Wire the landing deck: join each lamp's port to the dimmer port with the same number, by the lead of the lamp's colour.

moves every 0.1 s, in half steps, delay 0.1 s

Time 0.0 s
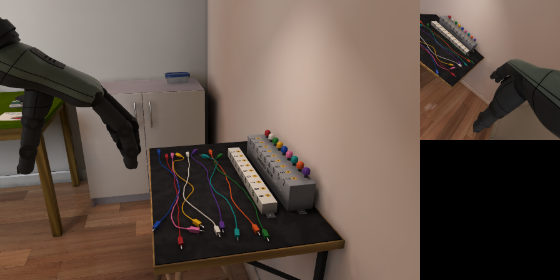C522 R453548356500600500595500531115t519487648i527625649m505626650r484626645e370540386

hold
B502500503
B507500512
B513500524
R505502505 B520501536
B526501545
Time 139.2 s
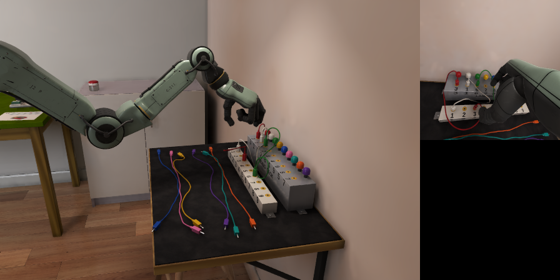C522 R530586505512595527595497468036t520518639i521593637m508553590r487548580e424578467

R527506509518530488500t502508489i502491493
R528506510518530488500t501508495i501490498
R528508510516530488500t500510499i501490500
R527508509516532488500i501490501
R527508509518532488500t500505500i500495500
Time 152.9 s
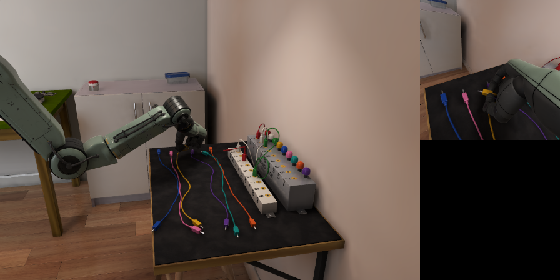C522 R477621531477594524566497575000t522543628i525568632m508554575r486552567e399597459

R535470493479500470500t502510496i502488493
R536470491480500468500
R534470490480500468500
R535472493479502470500t502511495i503487492
R535474493479502470500t502510496i502488493
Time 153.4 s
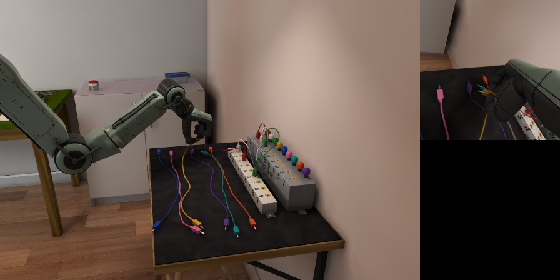C522 R488613528506600505565493576000t521543628i524568632m508554575r486552567e401595463

R536474491479500470500
R536474491481500470500
R536476491482500468500
R536480489480500468500t502512495i503486492
R537482487479500470500t503514493i504484490
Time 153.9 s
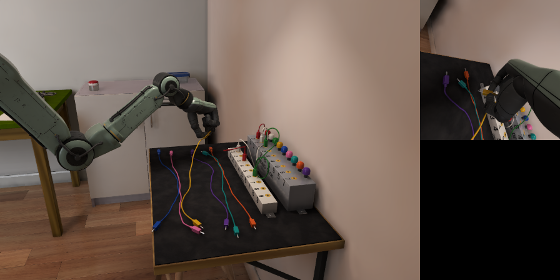C522 R500606525535593486562488577000t521543628i524568632m508554575r486552567e400594466

R539484488479500470500t502512495i503486492
R539488486480502468500t503514493i504484490
R537490485480502468500t503516492i504482489
R540490484480500468500t503518490i504481487
R540490482480500468500t504520489i505479486
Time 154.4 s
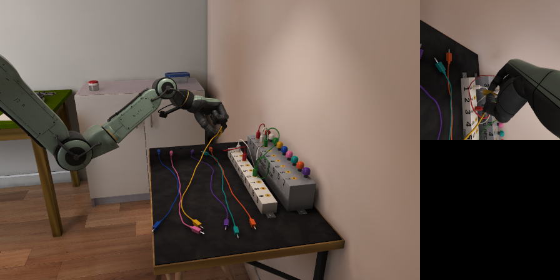C522 R512601520559574469559486579000t521543628i524567632m508554575r486552567e398595468

R540492482480500468500t504521489i505478485
R540494482479500470500
R535494485484500475500
R519496493492500485500
hold
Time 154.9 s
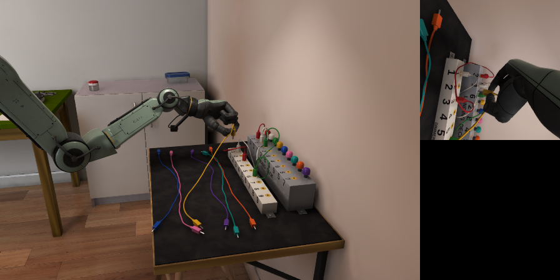C522 R523598515576550458556485582000t521543628i524567632m508554575r486552567e397596467

Rt503517492i504482489
Rt502512495i503486492m500501499r500501499
Rt502510496i502488493
R510500501i502488493
R532500504498500501500m500499501r500499501
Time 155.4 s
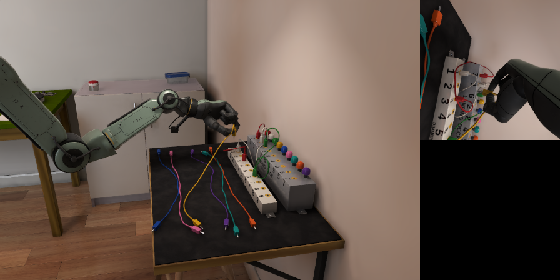C522 R524597515576549458555485582000t521543628i524568632m508555574r486553566e397596467

R548504507
R546510506498500501500t502511495i503487492
R531518502498500501500t502513494i503485491
R512524501t503516492i503483489
R502532501
